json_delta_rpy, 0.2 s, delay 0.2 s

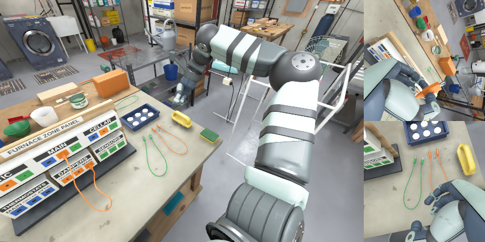R 466 -330 347, -20 79 -58, 58 -38 -72, 20, tips 13 17 91, 14 62 92, 5 37 62, -8 34 55. L 484 210 603, 50 -86 8, -59 -27 76, 4, tips 16 -26 91, 15 -47 92, 5 -38 53, -8 -36 48. Base. Head -43 43. Camera 118 -48 686, 53 -50 -68, -68 -73 1

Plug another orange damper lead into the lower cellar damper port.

{"right": {"position": {"x": -0.6, "y": -1.1, "z": 0.0}}, "left": {"position": {"x": -0.7, "y": -1.3, "z": 0.4}, "grip": 0.00}, "base": {"forward": -0.2, "left": -0.6, "turn_left": 0.0}}
